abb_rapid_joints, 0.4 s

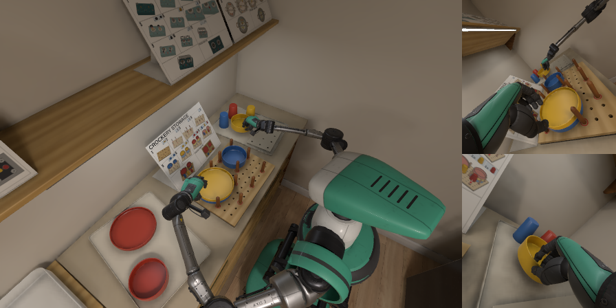R joints 67 67 -65 87 27 -43 62, 662 -452 945, 39 -14 -91, 86 -30 42, 0, tips 17 39 124, 23 56 125, 2 49 125, -12 51 121, -27 59 109. L joints 91 58 -73 91 -51 60 130, 541 141 1084, 10 -36 -93, -24 89 -38, 31, tips 15 -24 125, 21 -70 125, 4 -70 125, -12 -70 121, -27 -72 109. Torso joints 247. Base. Camera 190 495 1895, 34 -56 -75, -83 -55 4
T_ROB_R: MoveAbsJ [66.7,67.2,-65.2,87.3,27.5,-43.1,62.1], vmax, fine, tool0;
T_ROB_R: g_MoveTo 0.0;
T_ROB_R: Set_thumb [17.2,39.2,123.9];
T_ROB_R: Set_index [23.2,55.6,125.0];
T_ROB_R: Set_middle [1.9,49.1,124.9];
T_ROB_R: Set_ring [-12.1,50.8,121.2];
T_ROB_R: Set_little [-27.3,58.6,108.6];
T_ROB_L: MoveAbsJ [91.0,58.2,-72.5,91.0,-50.6,59.7,129.8], vmax, fine, tool0;
T_ROB_L: g_MoveTo 31.4;
T_ROB_L: Set_thumb [15.1,-23.5,124.8];
T_ROB_L: Set_index [21.3,-70.3,125.2];
T_ROB_L: Set_middle [4.2,-69.6,125.4];
T_ROB_L: Set_ring [-12.2,-70.4,121.3];
T_ROB_L: Set_little [-27.2,-72.2,109.4];
Set_torso [247.2];
Set_base [0.0,0.0,0.0];

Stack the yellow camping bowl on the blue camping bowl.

T_ROB_R: MoveAbsJ [73.0,70.0,-64.4,95.5,33.0,-51.5,58.6], vmax, fine, tool0;
T_ROB_R: g_MoveTo 0.5;
T_ROB_R: Set_thumb [16.6,75.1,103.9];
T_ROB_R: Set_index [19.3,35.6,115.1];
T_ROB_R: Set_middle [5.3,38.5,119.0];
T_ROB_R: Set_ring [-11.5,45.9,118.6];
T_ROB_R: Set_little [-27.2,59.0,108.5];
T_ROB_L: MoveAbsJ [86.9,70.7,-71.7,97.2,-49.4,55.5,128.6], vmax, fine, tool0;
T_ROB_L: g_MoveTo 31.5;
T_ROB_L: Set_thumb [15.0,-23.2,124.7];
T_ROB_L: Set_index [21.3,-70.5,125.5];
T_ROB_L: Set_middle [4.7,-69.2,125.0];
T_ROB_L: Set_ring [-12.2,-70.5,121.3];
T_ROB_L: Set_little [-27.5,-71.8,109.1];
Set_torso [248.4];
